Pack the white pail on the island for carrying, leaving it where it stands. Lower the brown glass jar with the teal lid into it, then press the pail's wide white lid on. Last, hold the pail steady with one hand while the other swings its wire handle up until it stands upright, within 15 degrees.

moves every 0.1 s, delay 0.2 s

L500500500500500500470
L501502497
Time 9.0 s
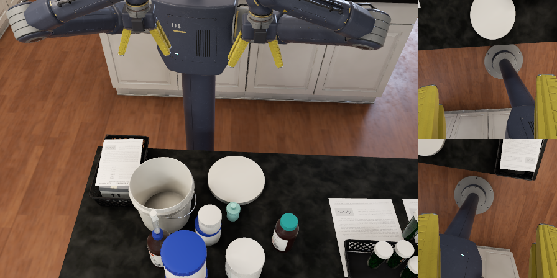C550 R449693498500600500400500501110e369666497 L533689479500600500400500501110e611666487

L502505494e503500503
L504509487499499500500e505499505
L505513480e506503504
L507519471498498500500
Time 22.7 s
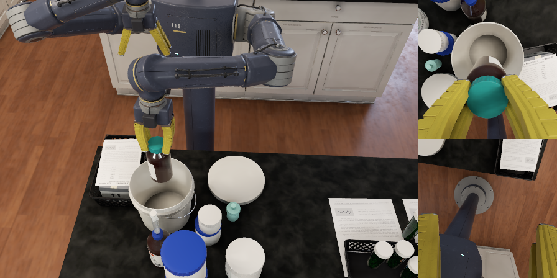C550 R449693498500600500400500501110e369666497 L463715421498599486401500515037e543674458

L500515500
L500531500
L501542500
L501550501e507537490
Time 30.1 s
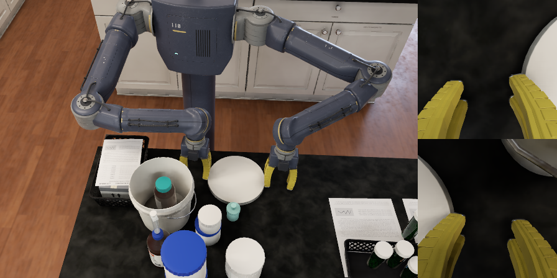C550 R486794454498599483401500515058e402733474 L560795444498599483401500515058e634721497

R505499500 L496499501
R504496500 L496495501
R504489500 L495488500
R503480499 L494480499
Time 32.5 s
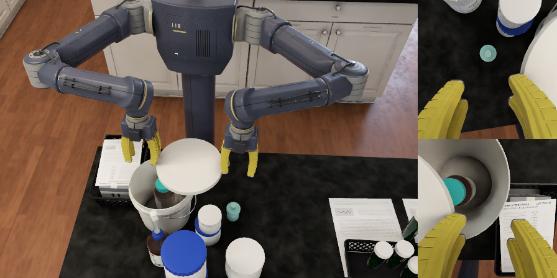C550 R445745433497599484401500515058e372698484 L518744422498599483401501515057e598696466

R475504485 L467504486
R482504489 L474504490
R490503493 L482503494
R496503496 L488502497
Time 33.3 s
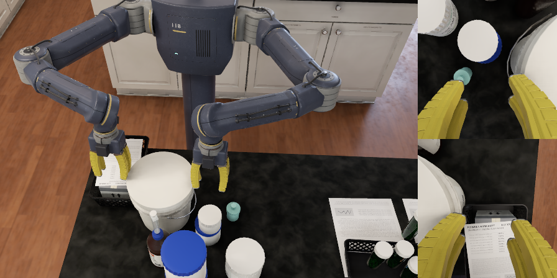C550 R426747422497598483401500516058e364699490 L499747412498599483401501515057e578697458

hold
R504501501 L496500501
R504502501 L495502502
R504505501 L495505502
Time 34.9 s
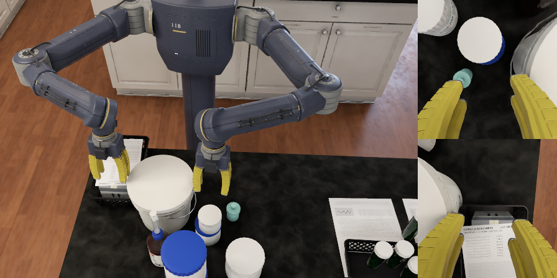C550 R424751423498598483401500515060e362702491 L501751411497598483401500515061e580699458

R515490495e513496491 L484490499e485496496
R520499492 L478499498e480502493
R521506492 L478505498
R514510494 L486510499
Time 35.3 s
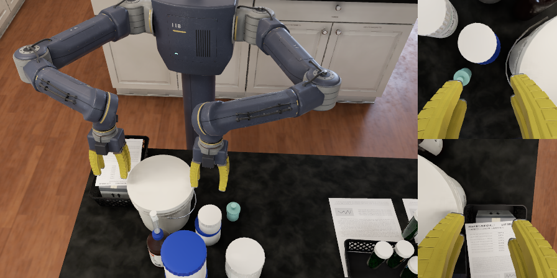C550 R427745422498598483401500515060e364698490 L497745411497598483401500515061e578696458

R505513498 L494514500
R500513500 L499514500
R500512500 L500511500
R499512500 L501510500
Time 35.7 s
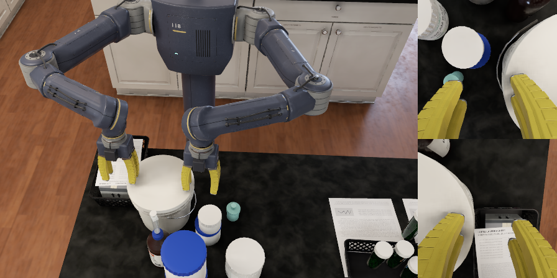C550 R432749420498598483401500515061e369700486 L492749411497598483401500515060e572698456

L501510500
hold
hold
hold
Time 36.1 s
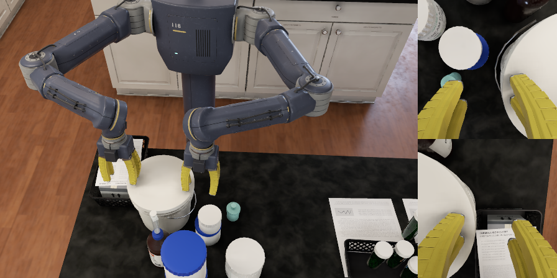C550 R432750420500598482401502515060e368702486 L492750411495598483401498515060e573700456

R497506501 L502505500
R497502501 L503501500500500498500
R497496501500500500500 L508494500500499501500
R498491502500501495500 L513489501500498505500
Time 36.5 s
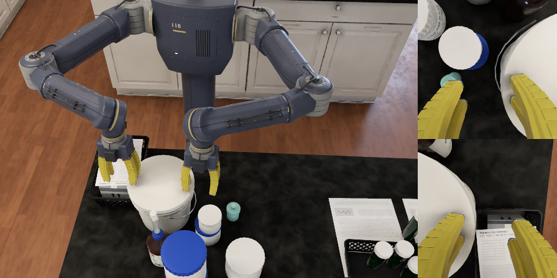C550 R432750420499598483401502515060e368702486 L492750411496598483401498515060e573699456

R499490504499503487500 L518488504501497513500
R500493505498505479500 L520494508502495520460
R500499505498506474500e470545521 L516502514502493526500
R500500505498507471500 L507507520502492529500
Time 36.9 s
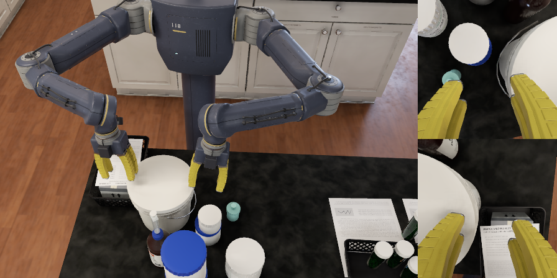C550 R432747421512598482403515518060e364703489 L498746412483597484402485511061e581701458

R500502506498508470500 L500510524503492531500e545562527
R501502505497507471500 L496511525503492531500e538564531
R505505502497506475500 L494512524503492530500
R510508498498504481500 L494514522503493530500
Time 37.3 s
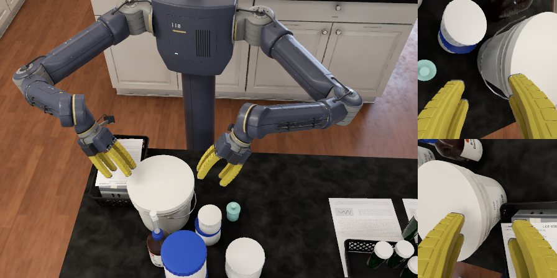C550 R432747423547585475419553527060e352723498 L500749421447583482416446499051e602722468

R515512495499502489500 L494519517503494527500
R518514493500501495500 L495525510502494524500
R516514493 L494531504502495521500
R512513494 L494535500501495518500
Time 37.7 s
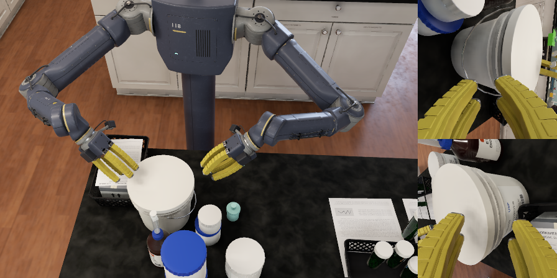C550 R437750422564571471435570529060e350739504 L497756429421558478443418489022e614746482

R509510496 L494535498501495517500
R507509497500500500479 L495533498501496515500
R504506498 L497526499501497512500
R502504498 L497517499500498508500
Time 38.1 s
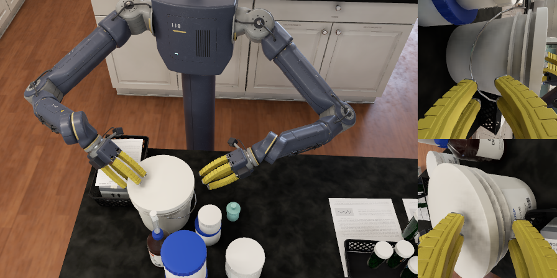C550 R442756420564571471436571529060e354743501 L495772429410534473469406483022e615769497

L498509499500498504500
R500503500 L499504500
hold
hold
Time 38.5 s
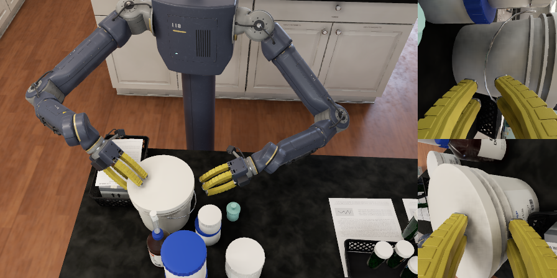C550 R443756419565570471436571529050e355743501 L494776428408527471477404482022e614774501

hold
hold
hold
R500505500501500502504
hold
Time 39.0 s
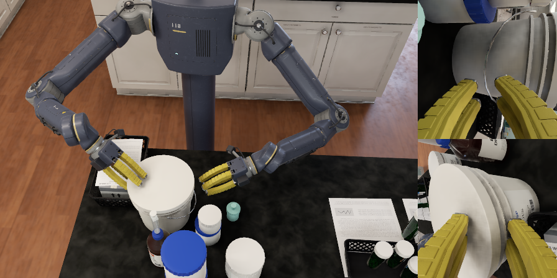C550 R442756419565569470437572528048e354744502 L494776429408527471477404482022e614775501

hold
L496501499
L492503498
R500505500502500501490 L486505497
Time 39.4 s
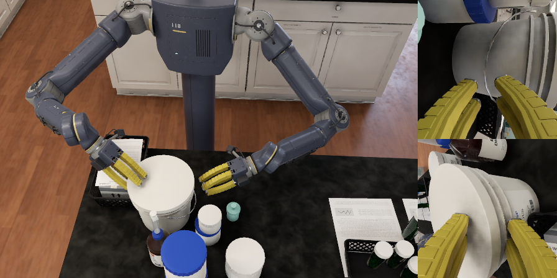C550 R442756419565569470436572528048e354744502 L494776429408527471477404482022e613775500

L483507496500499500500
L484506495
L488504496500499500500
L493503498
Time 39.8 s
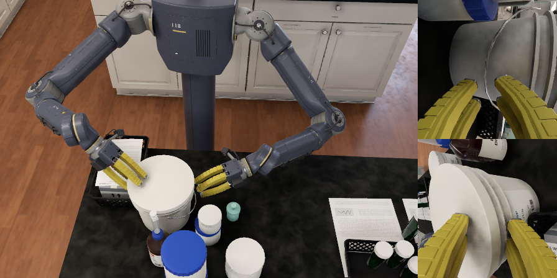C550 R442756419566569470437572528048e354744502 L489778427409527470477404482022e609777498

R500505500502501502495 L496502499
hold
hold
L500501500500500500478
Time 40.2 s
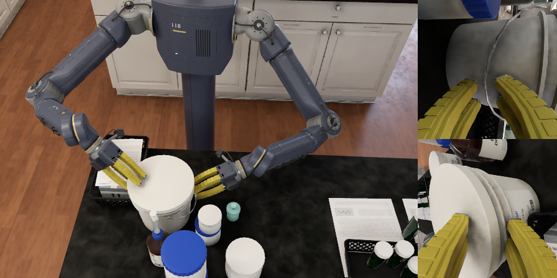C550 R442756419566569470437572528047e354744502 L485780426409527469477404482022e606778497

hold
hold
L500500499
R500505500502500502504
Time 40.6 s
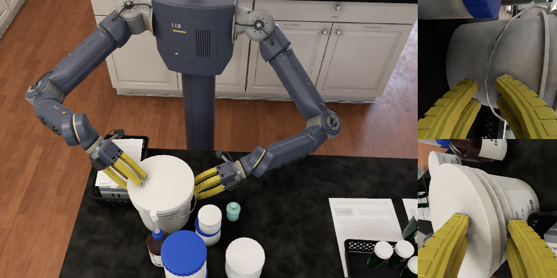C550 R442756419566569470437572528048e354744502 L485780426409527469477404482022e606778497

hold
R500505500502501502490
hold
hold
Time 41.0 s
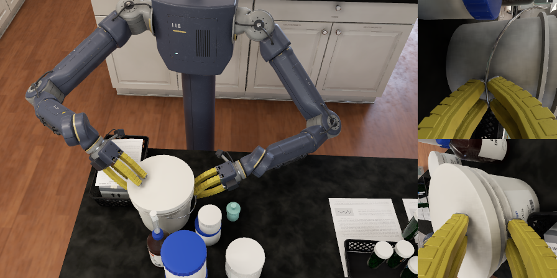C550 R442756419565569470436572528048e354744502 L485780426409527469478404482001e606778497

hold
R501505500502500502495
hold
hold
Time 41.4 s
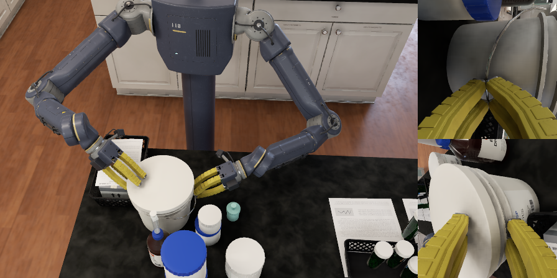C550 R442756419565569469437572528047e354744502 L486779426409527469478404482000e606778497

R501505500502500502500
hold
hold
L500498501
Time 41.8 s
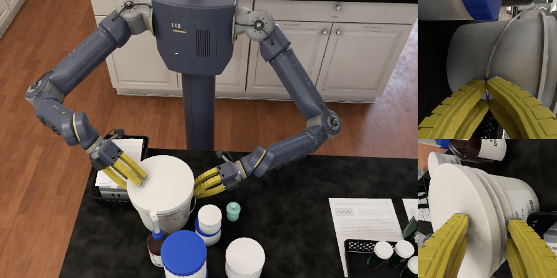C550 R442756419565569470437572528048e354744502 L486779426409527469478404482000e606778497

L502495501499500499500
L505488501498499499500
L507481502497499498500
L508473502496499498500
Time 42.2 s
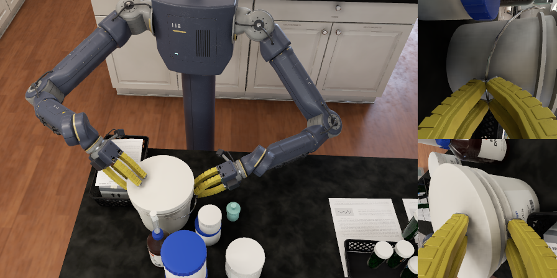C550 R442756419565569470437572528048e354744502 L486779426409528469477404482000e607778497

L508468502496499498500
L504465501496500497500
L500464500496500495500
L496464499497501492500
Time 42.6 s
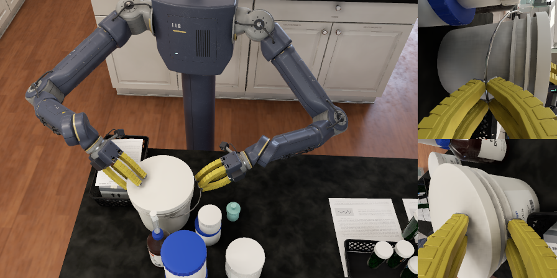C550 R442756419565569470437572528048e354744502 L490769427411529465474404486000e612772496

L494472499499501492500
L495486499500501495500
hold
hold
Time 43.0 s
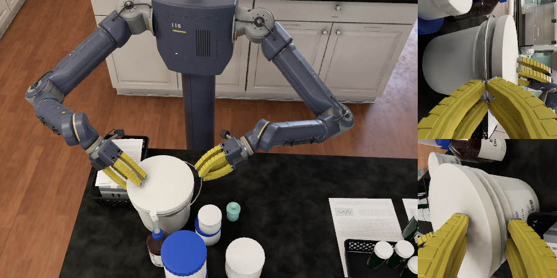C550 R442756419565569469437572529048e354744502 L490754427414537464464407490000e612761488

R500500500500500500500 L500500500500500500500
hold
hold
R500501499501500501504
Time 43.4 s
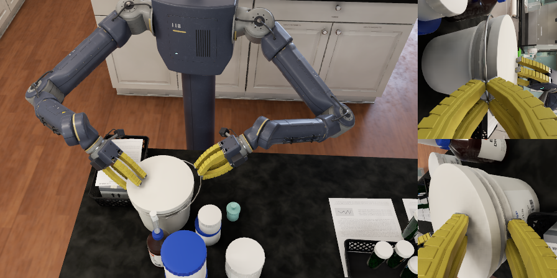C550 R442756419566569469437572528048e354744502 L490754427414538465463408489000e612761488

hold
hold
hold
hold
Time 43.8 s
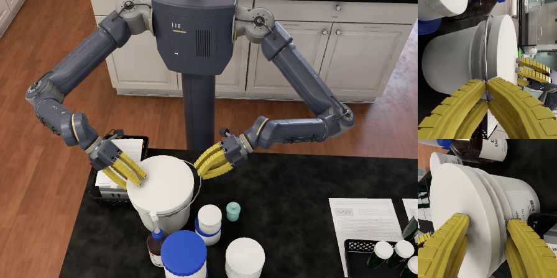C550 R442756419566568469437573528047e354745502 L490754427415538464463408490000e612761488

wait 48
R501502500502501502500 L499500499500500500510
R501504500503501503500
R501505500503500503500
R501506500503500503490 L500501500
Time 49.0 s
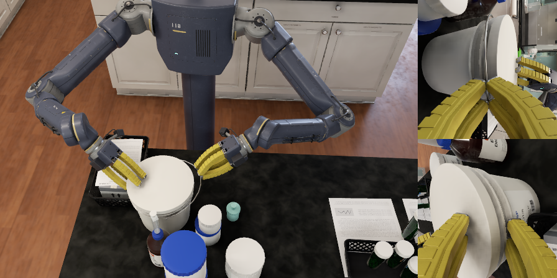C550 R442756419566569469437573528047e354744502 L490754427415538464463408489000e612761488

hold
hold
L499500498
L498500497500501501500
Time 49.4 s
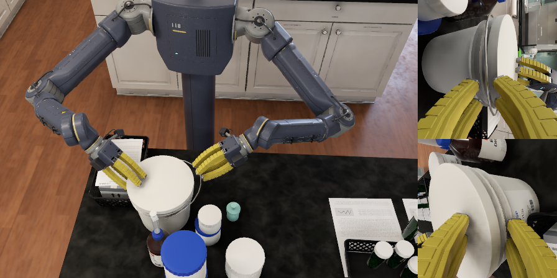C550 R442756419565569470437572528048e354744502 L490754427414538464463408490017e612761488

R501506500504500503495 L498500497500502501500
L499501497500502501500
hold
hold
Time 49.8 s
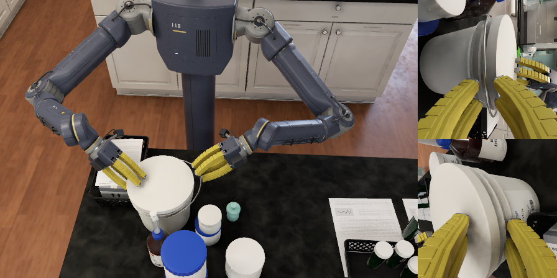C550 R442756419566569470437573528047e354744502 L490754426413537466464407491017e611761487

hold
L500500500500500500483
hold
hold
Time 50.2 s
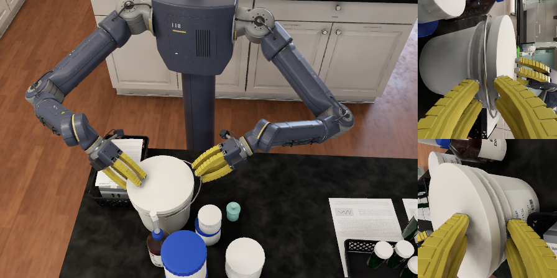C550 R442756419566569470437572528047e354744502 L490754426413537466464407491017e611761487

hold
hold
hold
hold
hold
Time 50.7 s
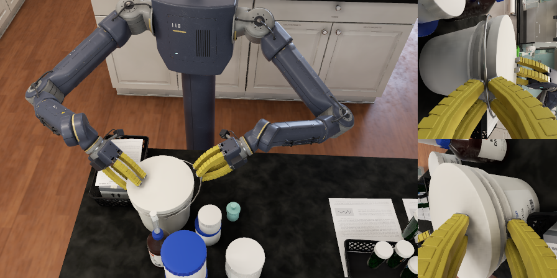C550 R442756419566569470437572528047e354744502 L490754426413537466464407491002e611761487

hold
hold
hold
L498497499500500498500
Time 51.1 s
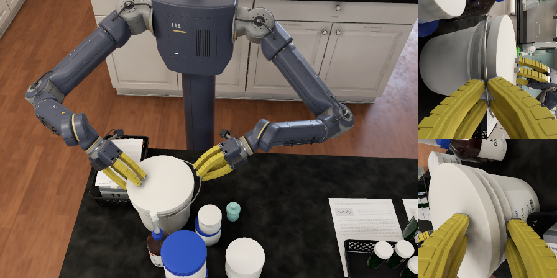C550 R442756419566569470437572528047e354744502 L490754426413537466465407491001e611761488

L496493499501500495500
L493486498502501491500
L490481497503502488500
L486478496502501487500
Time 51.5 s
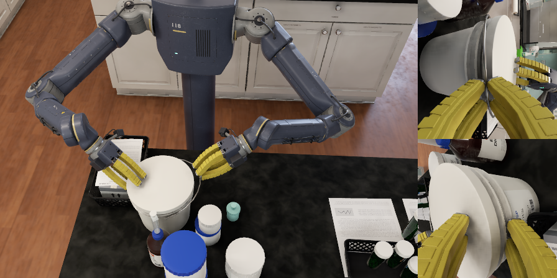C550 R442756419566569470437572528048e354744502 L489752426415541467460409490001e611759486

L483477496502501487500
L480478495502501488500
L477479494501501490500
L475482494501502491500
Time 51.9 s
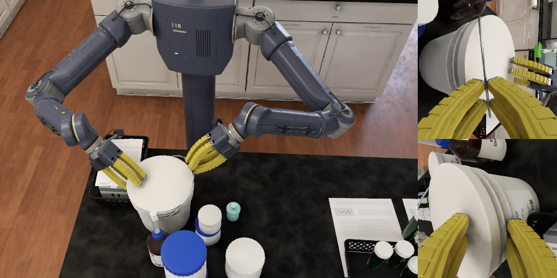C550 R442756419566569470437572528047e354744502 L484742425423556470444418489002e604745474

L473485493502502491500
L472489492502501491500
L471492492502501492500
L472495492502501492500
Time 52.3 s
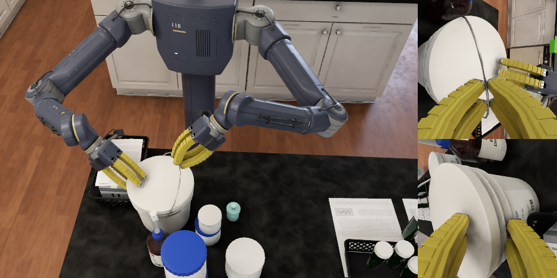C550 R442756419566569470437572528047e354744502 L474734423430566473433426491002e592731464

L474498492502500493500
L481500493502500495500
R501506500503501503504 L488502495502499497500
L495503496
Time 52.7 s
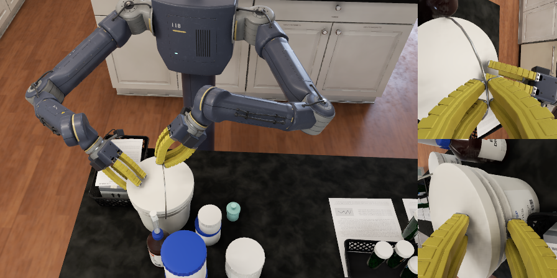C550 R442756419566569470437572528047e354744502 L463731421437574476425434493001e578720457

R501506500503500503490
hold
hold
L500504497
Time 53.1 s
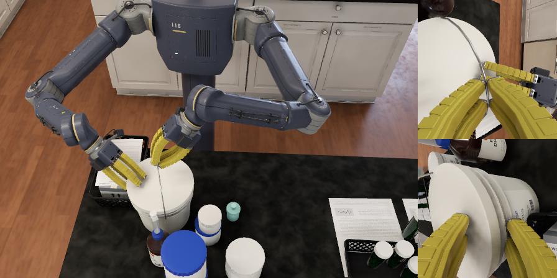C550 R442756419565570470436572528048e354743501 L461730420439575476424436493001e574718455

R501507500503501503494
hold
hold
L500501499500500500500
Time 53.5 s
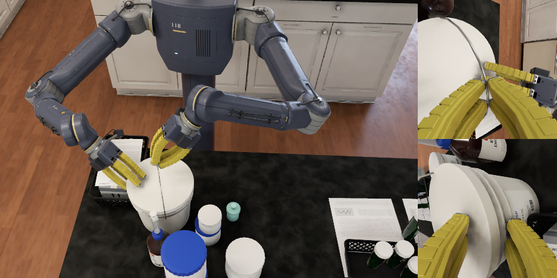C550 R442756419566569470437572528046e354744502 L460730420439575476424436493001e574718455

hold
hold
hold
R501506500503501502504 L500500499500500500500
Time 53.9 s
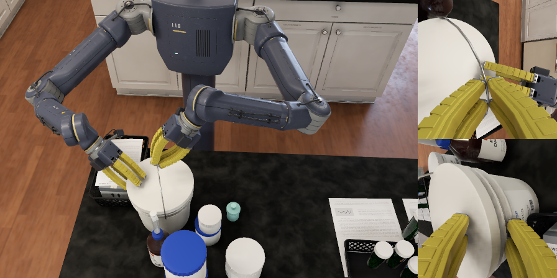C550 R442756419565569470436572528047e354744502 L460730420438575476424436494000e574718455

hold
hold
R501506500503501503490
L500501499500499500534
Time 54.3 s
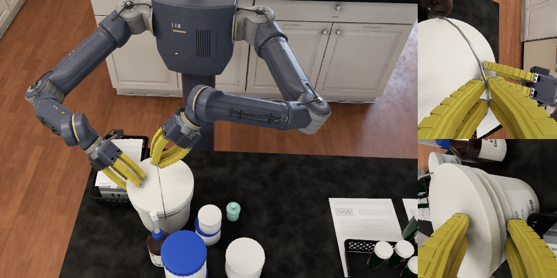C550 R442756419565569470437572528047e354744502 L460730420438575477423436495000e574718455

hold
hold
R501506500503500503494
hold
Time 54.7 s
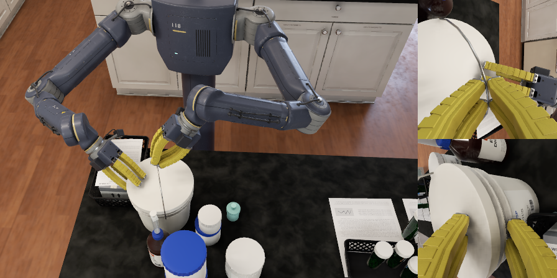C550 R442756419565569469437572528047e354744502 L460730420439575476423436495000e574718455

L500500500
hold
hold
R501506500503501502529
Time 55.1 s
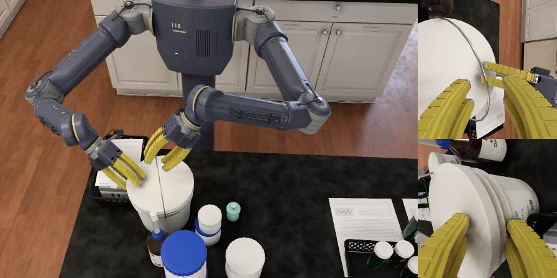C550 R442756419565569470436572528047e354744502 L460730420439575476423436494041e574718455

L501499499501499500500
R502504500502500502500 L504498499502498500500
L509493501
L514485504501499500540
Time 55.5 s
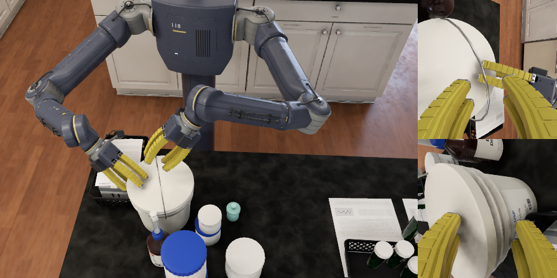C550 R442757419564571471436571530076e355744501 L461730420439576476424436492041e574717455

L519476507500500500540
L524470510500500500540
L526468510500500500540
L524469510500500500540
